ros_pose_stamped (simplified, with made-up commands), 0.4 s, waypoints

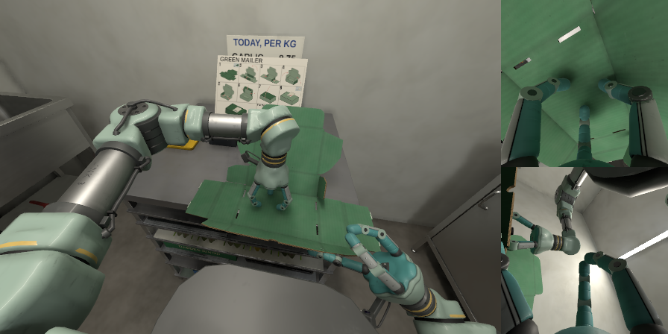R 304 -129 987, 25 79 56, -16 -53 83, 74, tips 0 -117 122, 7 4 146, -8 4 147. L 455 30 868, 0 0 -100, 100 3 0, 51, tips 0 33 147, 29 -17 147, -30 -17 147. Base. Head 11 41. Camera 104 15 1303, 74 15 -66, 20 -98 0
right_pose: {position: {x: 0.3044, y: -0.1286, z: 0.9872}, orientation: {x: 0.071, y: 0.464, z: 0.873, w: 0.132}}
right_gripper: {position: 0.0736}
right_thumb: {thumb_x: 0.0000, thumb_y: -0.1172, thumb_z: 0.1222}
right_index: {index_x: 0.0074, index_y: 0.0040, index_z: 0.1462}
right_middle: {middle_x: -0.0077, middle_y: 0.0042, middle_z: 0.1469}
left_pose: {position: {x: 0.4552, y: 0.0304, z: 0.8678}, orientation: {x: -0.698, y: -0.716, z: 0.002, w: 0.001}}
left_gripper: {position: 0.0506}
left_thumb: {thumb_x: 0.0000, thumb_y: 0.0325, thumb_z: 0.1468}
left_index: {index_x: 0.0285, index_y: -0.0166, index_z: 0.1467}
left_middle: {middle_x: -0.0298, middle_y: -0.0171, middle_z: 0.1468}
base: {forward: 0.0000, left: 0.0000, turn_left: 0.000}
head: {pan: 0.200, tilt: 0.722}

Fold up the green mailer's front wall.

right_pose: {position: {x: 0.3613, y: -0.0965, z: 1.0143}, orientation: {x: 0.069, y: 0.601, z: 0.791, w: 0.090}}
right_gripper: {position: 0.0717}
right_thumb: {thumb_x: 0.0000, thumb_y: -0.1147, thumb_z: 0.1247}
right_index: {index_x: 0.0069, index_y: 0.0040, index_z: 0.1468}
right_middle: {middle_x: -0.0074, middle_y: 0.0036, middle_z: 0.1464}
left_pose: {position: {x: 0.4551, y: 0.0313, z: 0.8536}, orientation: {x: -0.698, y: -0.717, z: 0.000, w: 0.000}}
left_gripper: {position: 0.0330}
left_thumb: {thumb_x: 0.0000, thumb_y: 0.0340, thumb_z: 0.1470}
left_index: {index_x: 0.0201, index_y: -0.0181, index_z: 0.1468}
left_middle: {middle_x: -0.0242, middle_y: -0.0150, middle_z: 0.1467}
